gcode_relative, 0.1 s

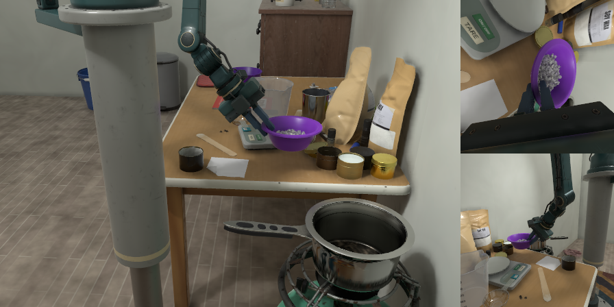R 376 11 602, 45 -50 -74, 50 -55 67, 13. Camera -326 -654 986, 60 68 -43, 75 -66 0

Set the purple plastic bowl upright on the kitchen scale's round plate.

G91 G1 X15.2 Y12.8 Z0.1 A0.0 B0.0 C0.0 S8.9
